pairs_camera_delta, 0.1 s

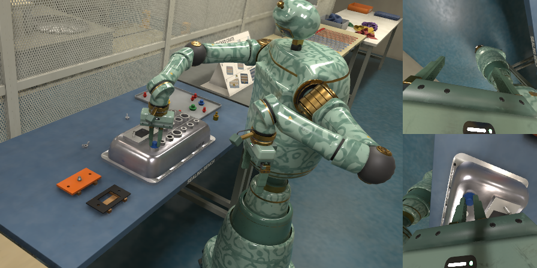R -164 30 1401, -14 87 48, -99 -12 -8, 16. L 145 121 1130, -15 86 48, -22 -50 84, 110. Base. Camera 839, 15 -86 -48

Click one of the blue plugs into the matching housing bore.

R: position x=-1 y=-2 z=-2 rotation rx=+0.0 ry=+0.0 rz=-0.1 grip=+12 | L: position x=+0 y=+0 z=+0 | base forward=+0 left=+0 turn_left=+0.0
